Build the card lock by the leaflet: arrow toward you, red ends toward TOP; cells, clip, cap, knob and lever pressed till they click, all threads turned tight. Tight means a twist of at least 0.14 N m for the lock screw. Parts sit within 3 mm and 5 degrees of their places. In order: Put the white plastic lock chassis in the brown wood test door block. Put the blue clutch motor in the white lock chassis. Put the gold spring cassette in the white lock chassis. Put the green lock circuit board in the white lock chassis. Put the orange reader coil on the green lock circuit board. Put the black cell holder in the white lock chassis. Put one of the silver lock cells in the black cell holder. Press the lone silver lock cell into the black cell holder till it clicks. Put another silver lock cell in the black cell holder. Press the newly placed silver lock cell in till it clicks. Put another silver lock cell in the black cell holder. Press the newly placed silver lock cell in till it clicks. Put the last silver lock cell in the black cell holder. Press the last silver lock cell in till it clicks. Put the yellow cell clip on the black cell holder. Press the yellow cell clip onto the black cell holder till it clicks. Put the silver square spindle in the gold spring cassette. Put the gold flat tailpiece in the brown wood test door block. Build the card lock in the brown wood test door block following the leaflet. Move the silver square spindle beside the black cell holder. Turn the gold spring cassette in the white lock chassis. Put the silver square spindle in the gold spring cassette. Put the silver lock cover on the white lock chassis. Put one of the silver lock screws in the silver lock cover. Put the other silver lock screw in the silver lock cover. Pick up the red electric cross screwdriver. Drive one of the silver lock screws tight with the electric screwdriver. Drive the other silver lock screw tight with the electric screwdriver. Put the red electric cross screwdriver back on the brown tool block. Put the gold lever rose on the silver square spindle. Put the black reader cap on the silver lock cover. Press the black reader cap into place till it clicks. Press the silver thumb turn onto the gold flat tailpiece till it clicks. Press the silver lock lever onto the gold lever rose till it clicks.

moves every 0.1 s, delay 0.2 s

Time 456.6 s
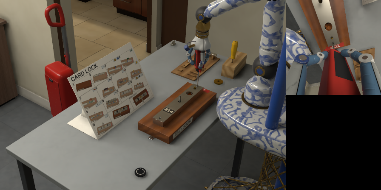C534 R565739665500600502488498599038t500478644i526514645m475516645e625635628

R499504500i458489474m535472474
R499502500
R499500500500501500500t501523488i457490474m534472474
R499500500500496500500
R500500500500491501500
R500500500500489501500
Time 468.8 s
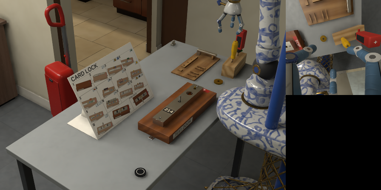C534 R608720717500600501596499528073t500449647i535520643m464520644e625636639

R483529478498473500500t500511492i497499495m503498495
R487535482498474500500t500512488
R491540488499477501500t500509497i494496496m507496496
R495542493500481501500t500497503i500500499m500500499
R498544497500487501500t500499501m499501500
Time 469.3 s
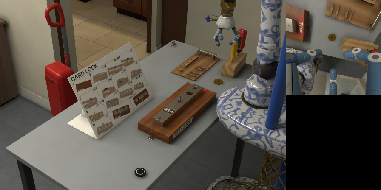C534 R599736706500600500572500569051t500465637i528517634m471516635e624636638

R499544499t500504495i499500500m501500499
R500543500500499500500t500513494i488493495m512493495
R500543500t500500498i501500501m499501500
R500544500t500497499
R500544500t500495499
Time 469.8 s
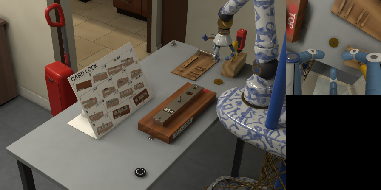C534 R599762705501600499564500577042t500469636i524514633m476514633e617639650

R500541500
R500536500e491514529
R500530500
R500523500
R499513500
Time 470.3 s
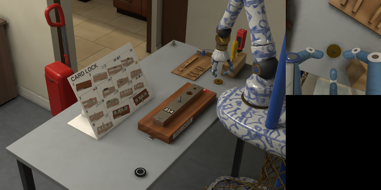C534 R599780705501600499564500577052t500466635i529516635m471517634e610647665

R500505500
hold
hold
hold
hold
